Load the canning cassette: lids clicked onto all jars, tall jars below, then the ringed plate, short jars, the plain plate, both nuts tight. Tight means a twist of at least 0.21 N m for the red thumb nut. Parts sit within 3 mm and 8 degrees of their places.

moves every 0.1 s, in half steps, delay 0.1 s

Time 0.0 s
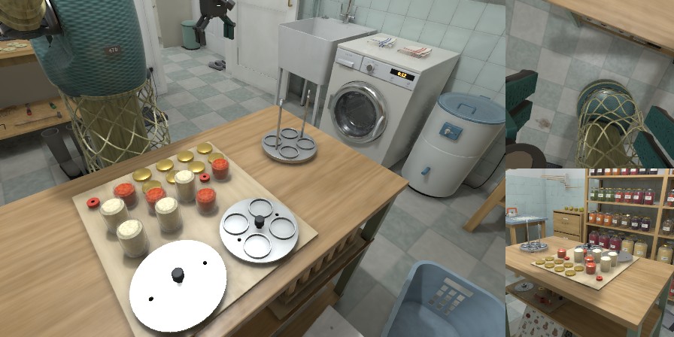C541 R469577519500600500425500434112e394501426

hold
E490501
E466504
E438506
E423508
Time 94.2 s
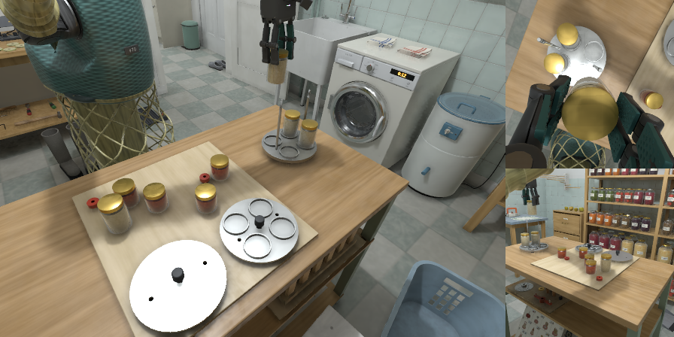C541 R522569446507599492433499426054e409506401

R500606500
R497608497
R497608500
R500606500
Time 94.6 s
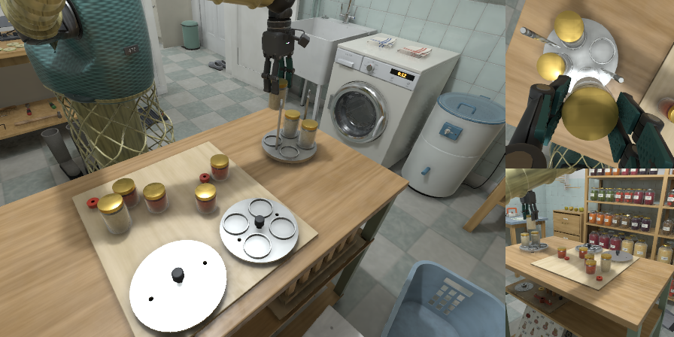C541 R522593447507599493434500425054e412517398

R500590500
R497568500
R497538500
R497514500
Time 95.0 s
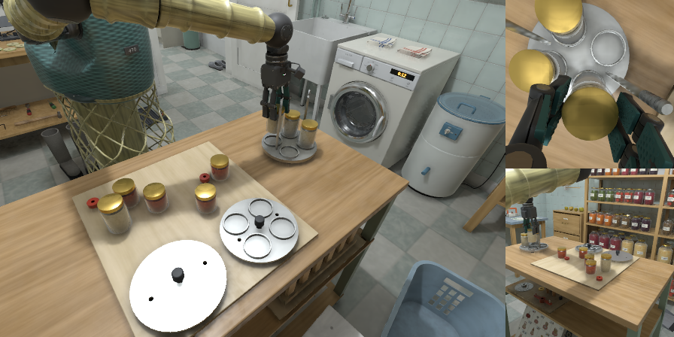C541 R522611447507600493434500425054e414524397

hold
hold
hold
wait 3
R501512498
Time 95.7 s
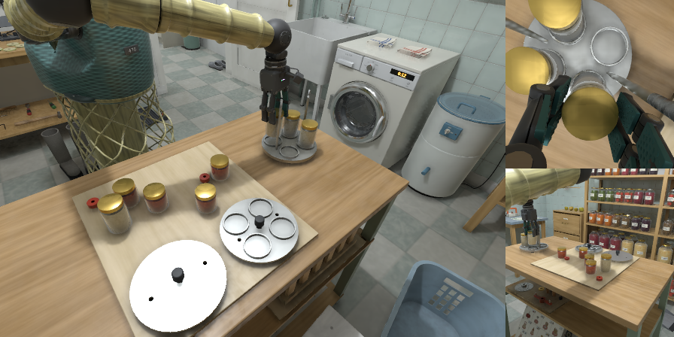C541 R522612447508599493434500425054e414524397

R501524498
R501530498
R500526500
R499520502
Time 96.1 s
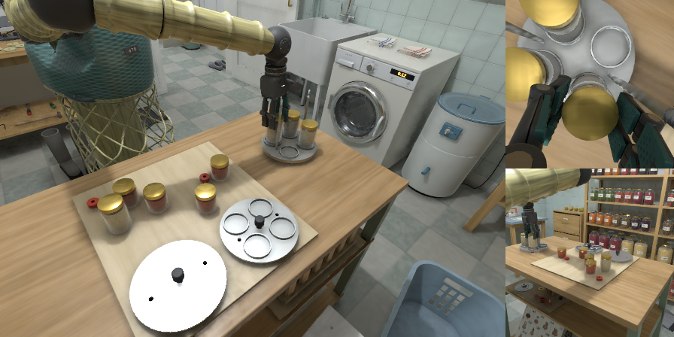C541 R522618446507600493434500425054e415527397

R499514502
hold
hold
R500502500500500500510
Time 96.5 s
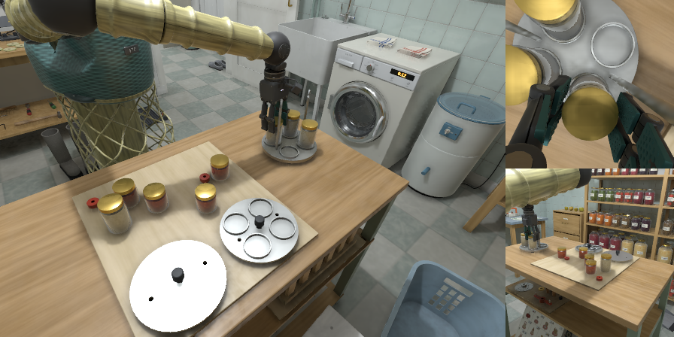C541 R522620446508599493434500425054e415528397

R500502500500500500508
hold
R502500501
R500496503
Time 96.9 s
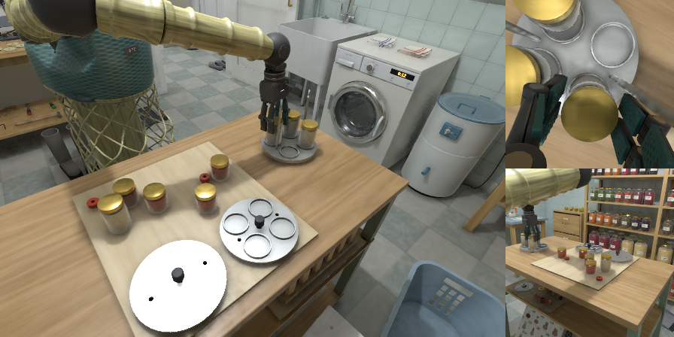C541 R522620446508599493434500425062e415529397

R499476502e494492498
R500448500e491482498
R500420500
R497402500
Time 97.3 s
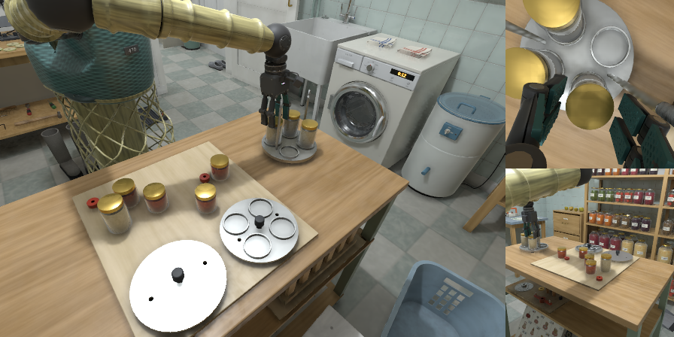C541 R522610446508599493434500425062e414524397

R491394495
R482398485500500500504
R461422465
R440450444500500503500
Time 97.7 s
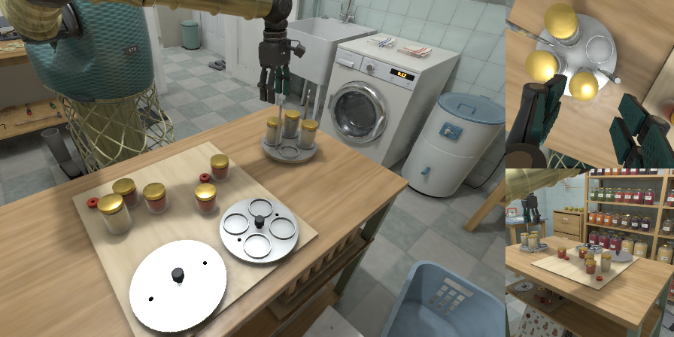C541 R518589443508599493433501425066e406514394

R426484433502500504500
R423508427
R420522428502500504500
R421524429
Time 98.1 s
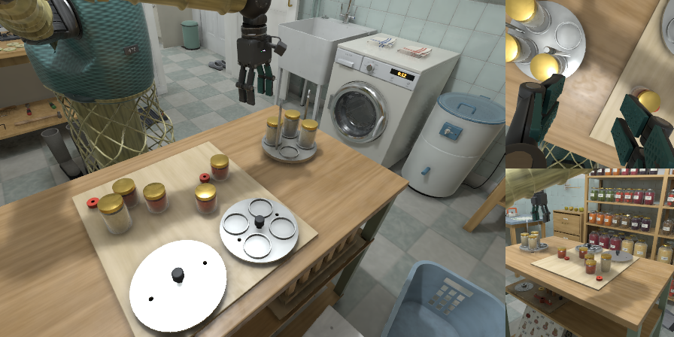C541 R501589427507600494434500425066e388514383

R421524429
R421524429503500503500
R421522429
R421522429502500504500
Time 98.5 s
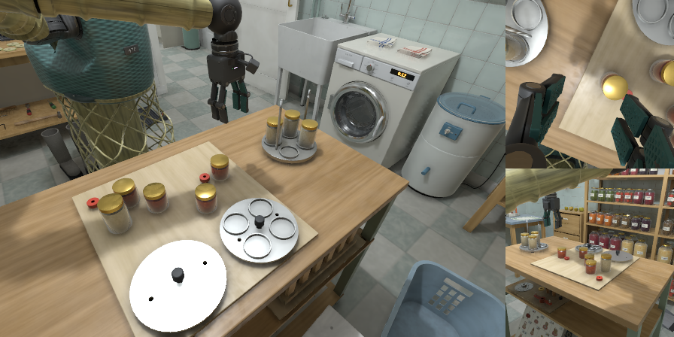C541 R484594412506600496434501425066e369518373

R421522429e416526469
R423522430500500503500e412530471
R423522430500500503500
R421522429502500504500
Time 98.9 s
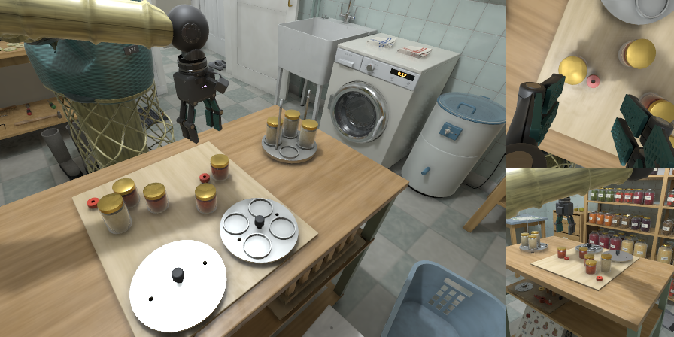C541 R467599396504600497434500425066e349524367

R421522429
R423522430
R422522432500500503500
R423522430502500504500
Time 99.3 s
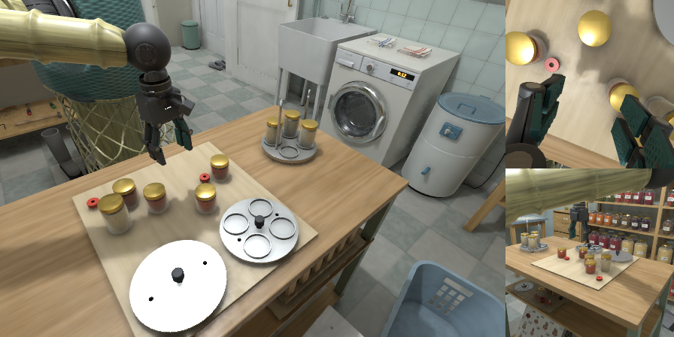C541 R449604380503600498434500425066e330530364

R423522430
R423522430500500503500e418538499
R423522430500500503500e421540501
R426522433e430528506
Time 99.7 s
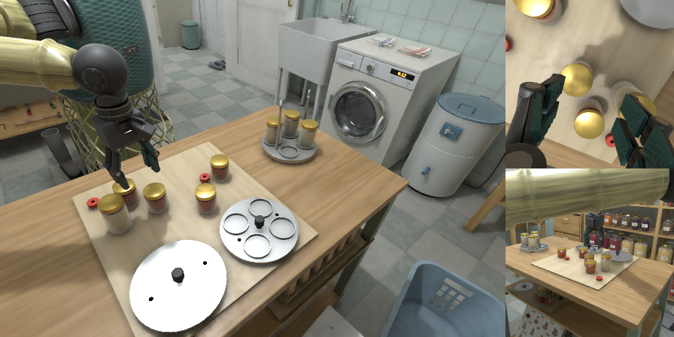C541 R432609365501600499434500425066e312537364

R442516448502500501500e447516507
R459510465e465516504
R480504483
R494502495499500502500
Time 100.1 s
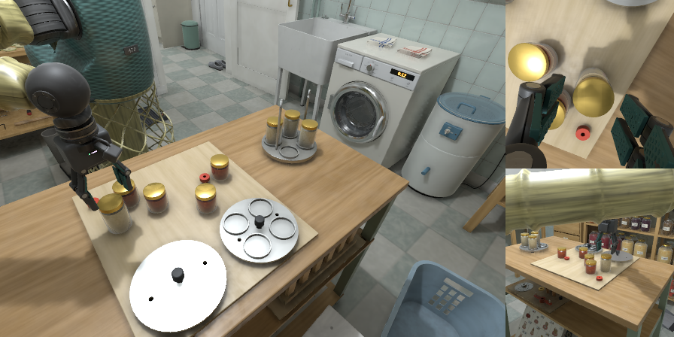C541 R422612356501600500434501425066e303541365

hold
hold
hold
hold
R503498503
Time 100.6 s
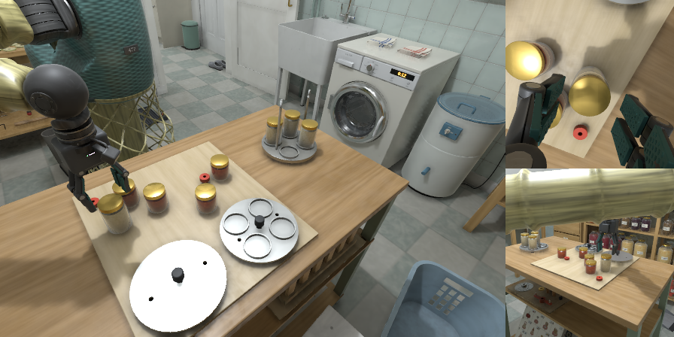C541 R422612356500600500434500425066e303541365

hold
hold
hold
R500514500
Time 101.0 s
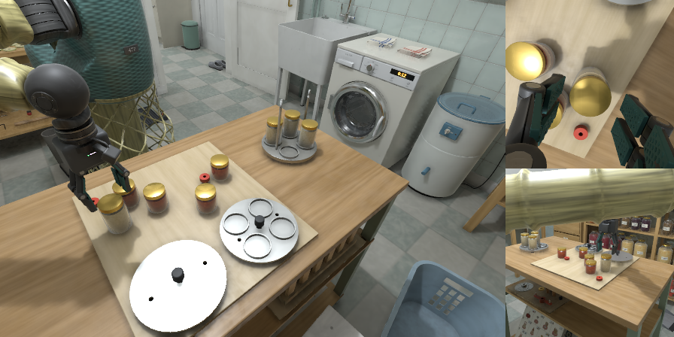C541 R422612356500600500434500425066e303540365

R500528500
R502534501
R502534501
R500532503
